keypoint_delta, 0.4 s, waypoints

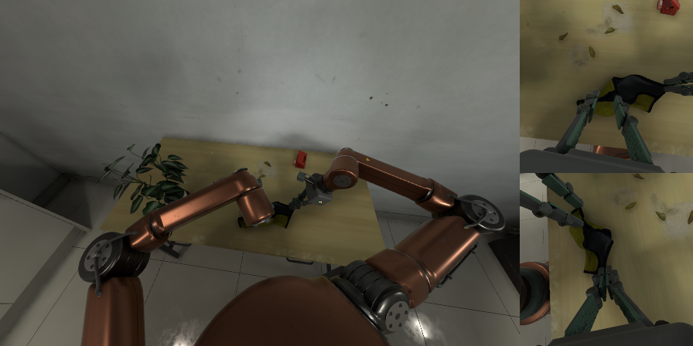R 140 654 327, -41 91 6, 4 -5 100, 2. L -9 641 296, 0 92 40, 95 12 -27, 35. Camera 742, 0 80 60, 100 0 0

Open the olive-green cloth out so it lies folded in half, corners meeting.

R452350486532512500534514491 L406473414583464496595475541
